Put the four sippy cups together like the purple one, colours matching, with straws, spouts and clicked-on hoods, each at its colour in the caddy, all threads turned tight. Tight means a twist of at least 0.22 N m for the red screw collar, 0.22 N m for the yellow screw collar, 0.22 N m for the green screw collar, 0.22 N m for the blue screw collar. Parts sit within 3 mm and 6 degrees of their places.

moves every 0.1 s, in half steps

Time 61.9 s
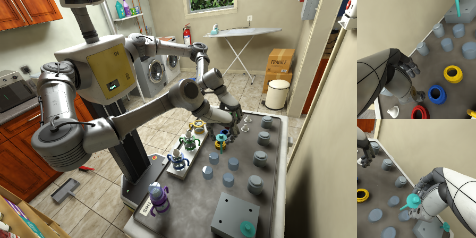C537 R522611362501600499600499492035t514524634i525576635m506575635r489569632e419562319 L546638415500600499432501573045t514480634i525419635m506419635r489418632e517578522

R466502611502470501500 L597546537501466498500e494524491
R466500611502470501500 L594544535501466498500
R465500610502472501500e530504521 L576536529500470500500
R464502607502472501500e531502522 L553530521501476498500
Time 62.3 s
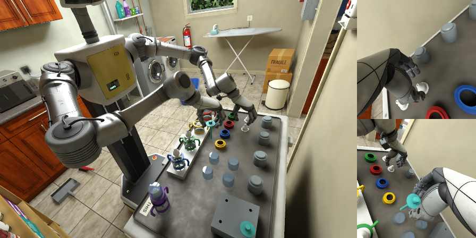C537 R516612385501600499599500513035t514524634i525576635m506575635r489569632e424563322 L565648422500600499417500555045t514480634i525419635m506419635r489418632e516582521

R466502608502472501500 L527516510501486498500
R464502607502472501500
R464500607502470501500 L498498499
R466500604500472500500
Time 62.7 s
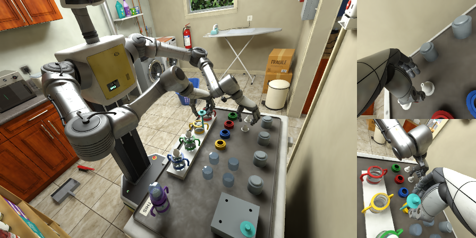C537 R509613408500600499594500533035t514524634i525576635m506575635r489569632e431565328 L569650423500600500413500550045t514480634i525419635m506419635r489418632e516583519

R471500588500476500500
R477500563502482501500
R486500534502490501500
hold
